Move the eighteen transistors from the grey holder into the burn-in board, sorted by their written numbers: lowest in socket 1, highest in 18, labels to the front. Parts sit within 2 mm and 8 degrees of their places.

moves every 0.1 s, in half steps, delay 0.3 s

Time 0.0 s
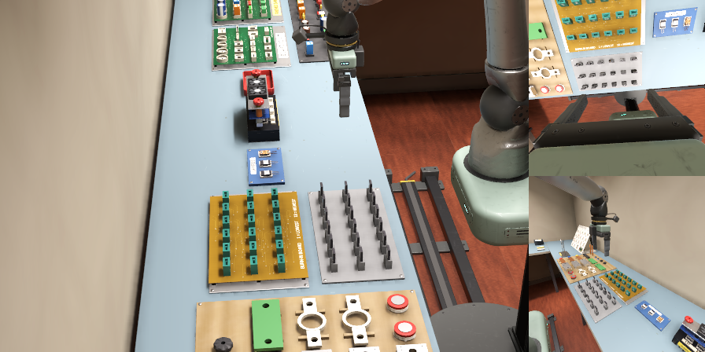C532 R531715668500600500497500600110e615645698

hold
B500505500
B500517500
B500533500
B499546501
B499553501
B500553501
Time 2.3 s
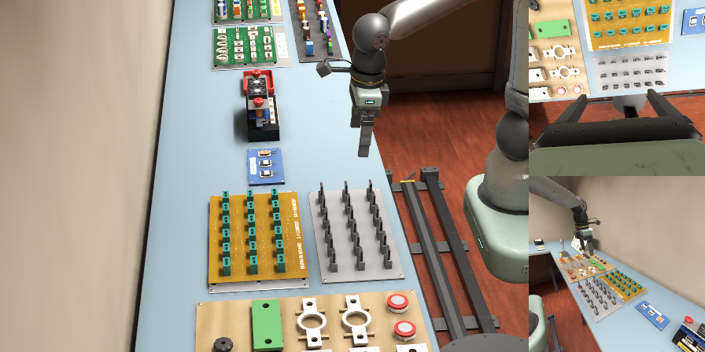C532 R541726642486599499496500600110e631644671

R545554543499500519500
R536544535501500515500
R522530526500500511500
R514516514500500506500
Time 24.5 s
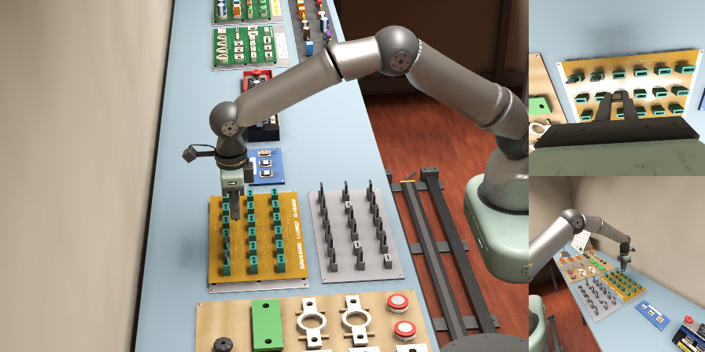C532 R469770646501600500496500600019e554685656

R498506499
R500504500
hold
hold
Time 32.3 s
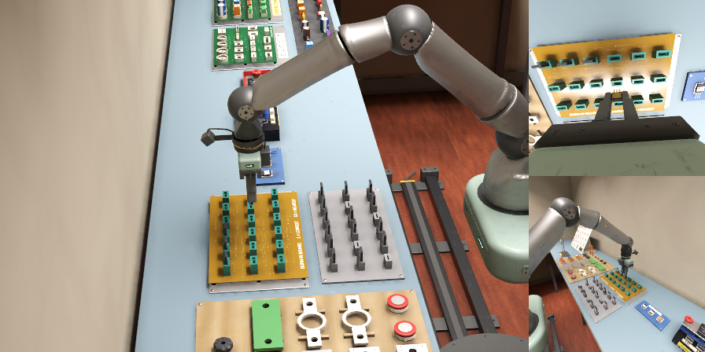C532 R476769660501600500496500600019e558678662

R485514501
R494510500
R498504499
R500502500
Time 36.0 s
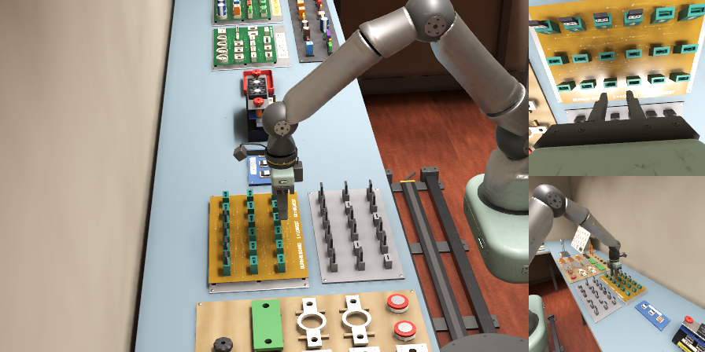C532 R503774650499600500496500600034e576662658

R597500476
R597500476
R598500474
R593502476
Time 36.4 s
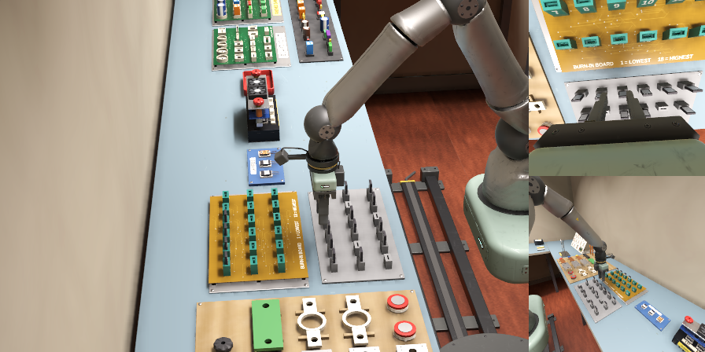C532 R525774644499600500496500600034e590654658

R583506479
R567514483
R546522488
R526526493
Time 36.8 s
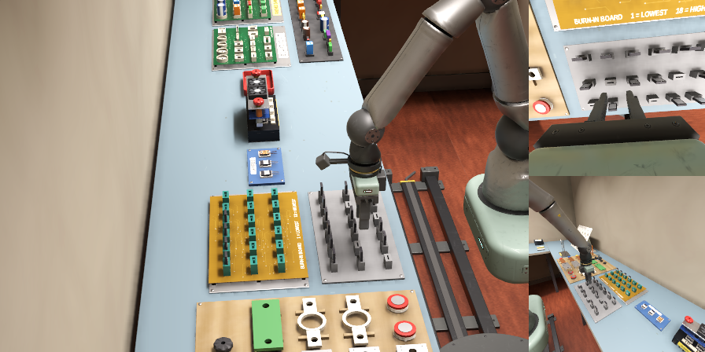C532 R545774639499600500496500600034e603649659

R514528497
R507526498
R501520498
R500512500
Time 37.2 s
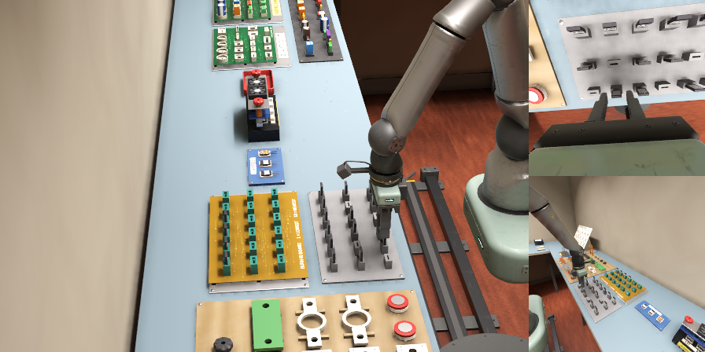C532 R553780637500600500496500600034e603649658

R499506502
R500504500
hold
R500500500
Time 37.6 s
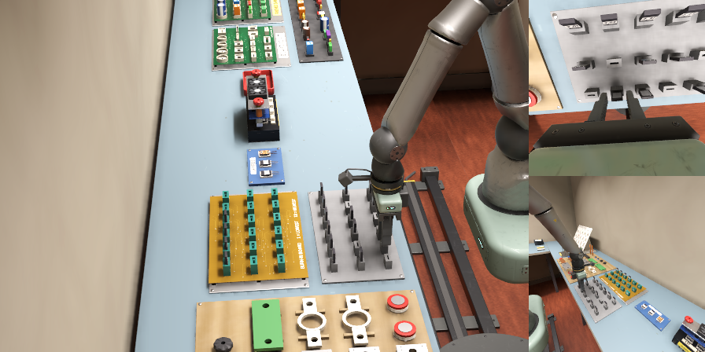C532 R553783637500600500496500600034e601650656

hold
hold
hold
R500500500500500500466
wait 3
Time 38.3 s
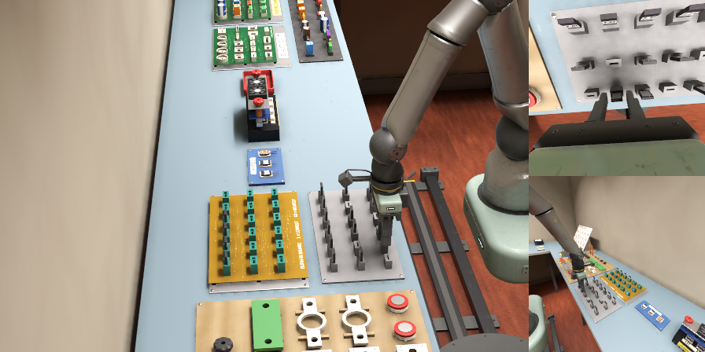C532 R553783637500600500496500600034e600650656

R500498500
R500486500
R500470500
R500454500
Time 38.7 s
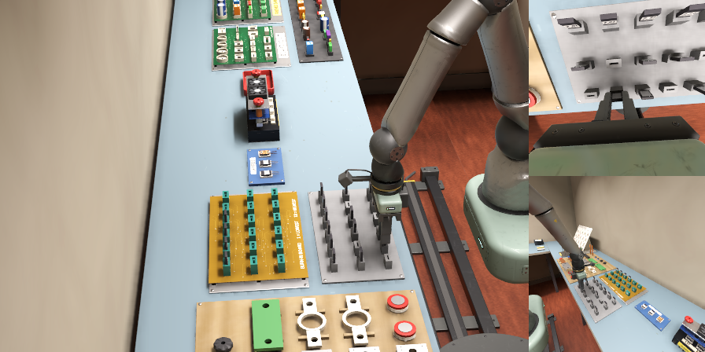C532 R553783637500600500496500600019e600650656

R497446501
R485452505
R470466512
R447480520
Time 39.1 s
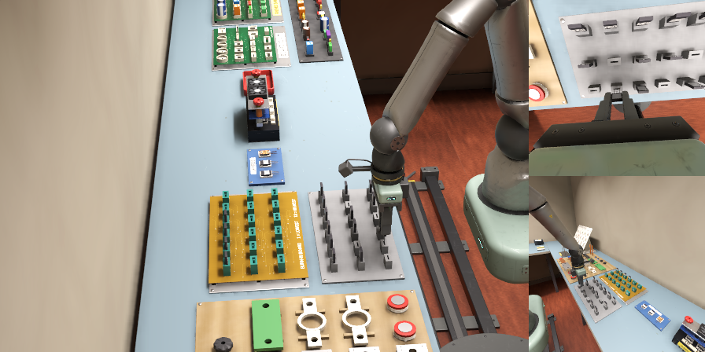C532 R552774637500600500496500600019e608647660

R428490530
R413496535
R406500537
R404500538e436526488
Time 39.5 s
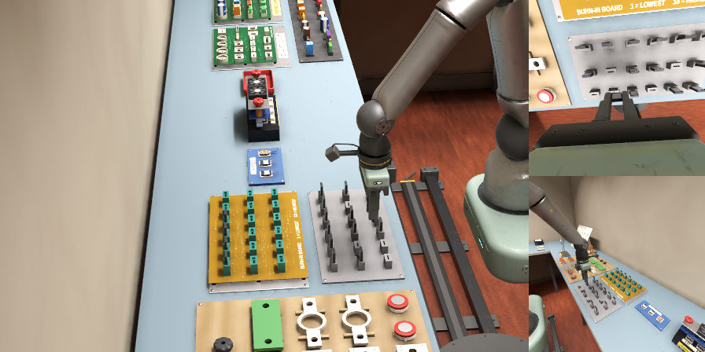C532 R542769641500600500495500600019e605648661

R406500539
R406500537
R404500538
R404500538
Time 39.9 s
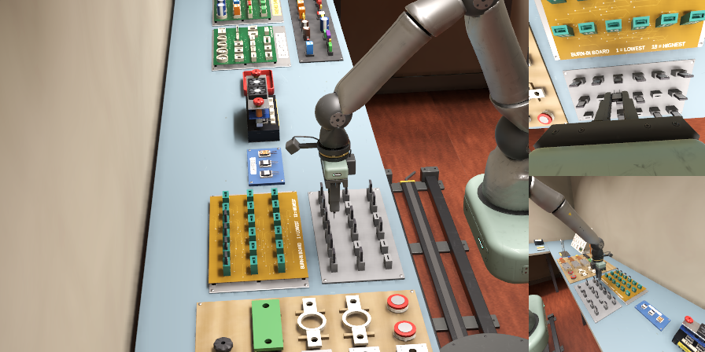C532 R521768650500600500495500600019e591653659

R406502539
R406502539
R406500539
R406500539
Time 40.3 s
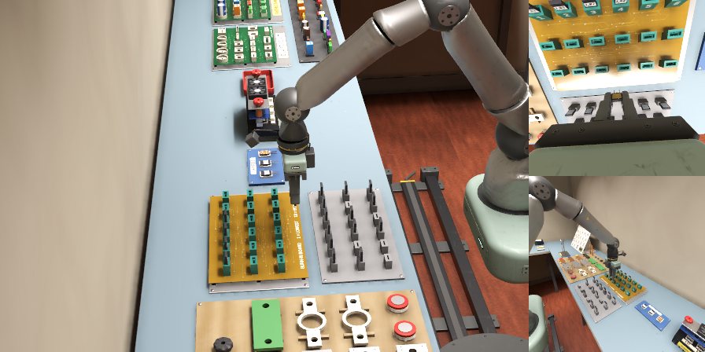C532 R500768658500600500496500600019e576662660

R406500537
R414504533
R426508529
R446514522
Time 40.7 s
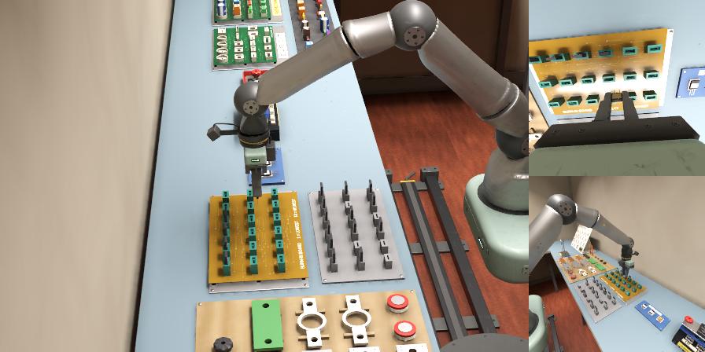C532 R479768667500600500496500600019e562674664

R465516514
R480514507
R490514503
hold
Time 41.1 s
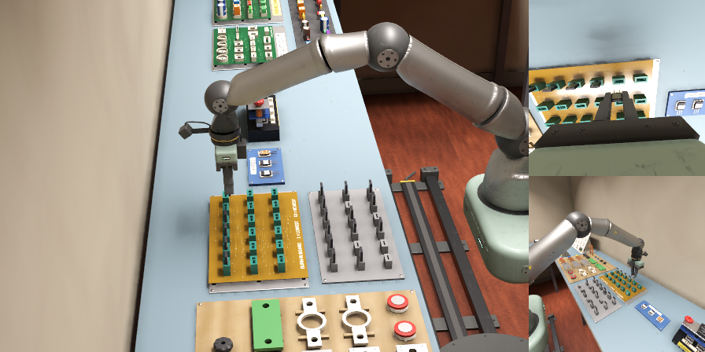C532 R467771671500600500496500600019e554683666

R500504500
hold
hold
hold
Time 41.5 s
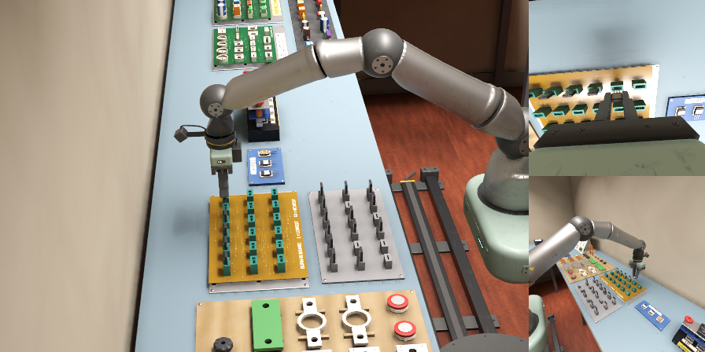C532 R465773672500600500496500600019e551687667

R500510500
R502520501
R502524501
R500524500
R500522500
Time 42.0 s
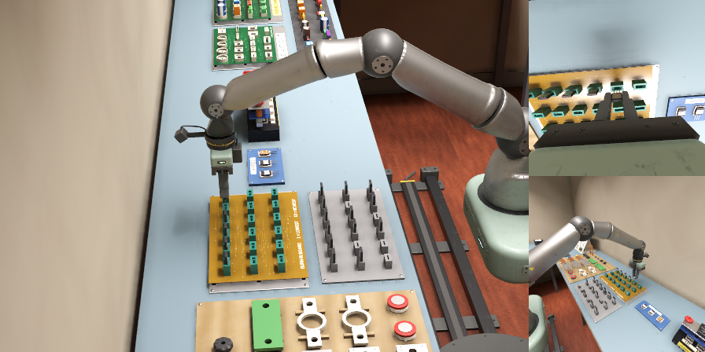C532 R465775672500600500496500600019e551687667

R500516500
R500510500
R500508500
hold
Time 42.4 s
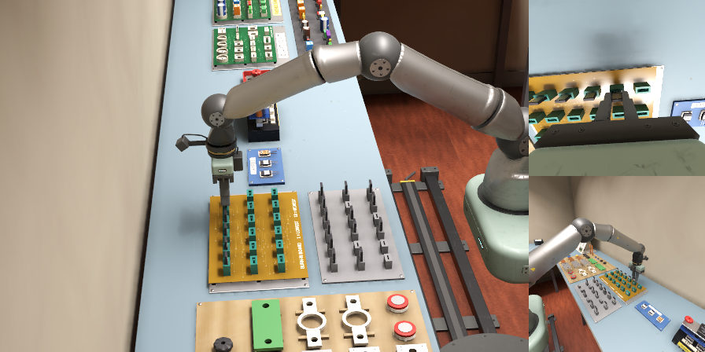C532 R465780672500600500496500600019e550689667

hold
hold
R500500500501500498515
hold
